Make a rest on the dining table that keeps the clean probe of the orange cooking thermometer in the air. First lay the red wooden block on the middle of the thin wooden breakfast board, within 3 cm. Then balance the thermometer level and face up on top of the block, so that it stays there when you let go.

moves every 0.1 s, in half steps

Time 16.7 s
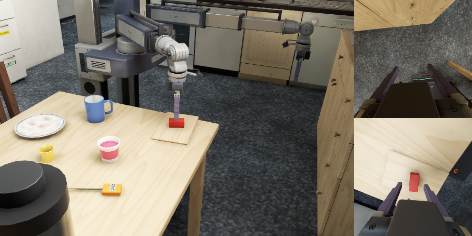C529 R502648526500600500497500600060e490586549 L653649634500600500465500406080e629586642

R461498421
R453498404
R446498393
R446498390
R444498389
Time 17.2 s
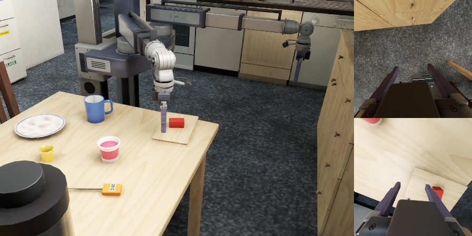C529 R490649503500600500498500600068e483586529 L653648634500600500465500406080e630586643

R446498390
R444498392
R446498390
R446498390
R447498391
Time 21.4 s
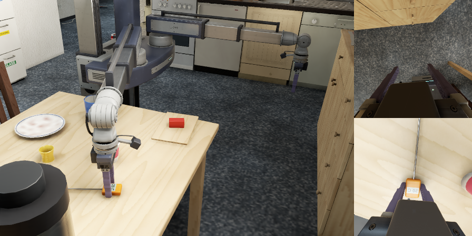C529 R455663434500600500498500600040e454600459 L653662634500600500465500406080e630600643

R500498500500500500494
hold
R499498502500500500494
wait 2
R500494500 L500496500
R500482500e501486498 L500484500e500486500
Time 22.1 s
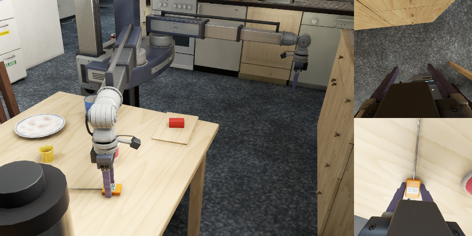C529 R455663434500600500498500600039e454600459 L653662634500600500465500406080e630600643

R502464501e503468499 L499466502e500468500
R501446503e502454501 L499448502e499454502
R501434503e502448501 L501436503e500448500
R499430502e500448500 L501432503e500448500
R499432502e500450500 L501434503e500450500
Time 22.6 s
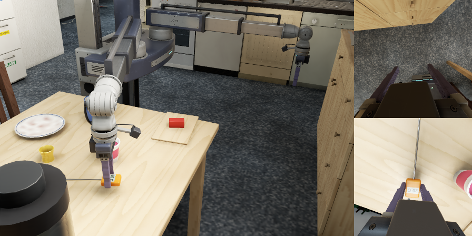C529 R455653434500600500498500600039e454590459 L653652634500600500465500406080e630590643

R499434502e500450500 L499436502e500450500
R499440502e500450500 L500442500e500450500
R502454501e501456498 L500456500e500456500
hold
hold
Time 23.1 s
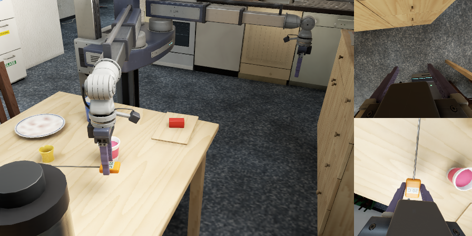C529 R455642434500600500498500600039e454579459 L653642634500600500465500406080e630579643

R499498502
hold
L501498503
R501496503
R508496520
R520496542
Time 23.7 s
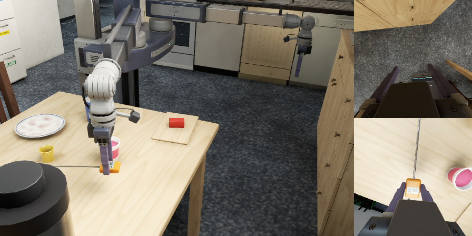C529 R455642434500600500498500600039e454579460 L653642634500600500465500406080e630579643

R535496574
R547496596
R554496610500498500500
R553496612
R555498613
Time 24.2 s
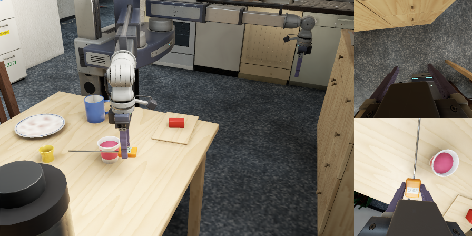C529 R466642455500600499498501600039e463579481 L653642634500600500465500406080e630579643

R553498612
R554498610
R554498610
R556498611
R554498610
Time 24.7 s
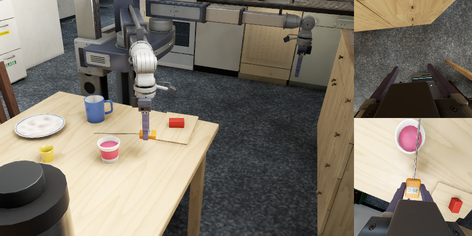C529 R479642481500600499498501600039e474579506 L653642634500600500465500406080e630579643

R555498613
R553498612
R553498609500498500500
R553498609
R554498610
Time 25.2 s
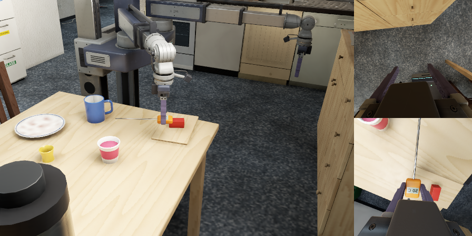C529 R492642507500600499497501600039e483579531 L653642634500600500465500406080e630579643

R553498609
R547498596
R538498577
R522498546
R510498521
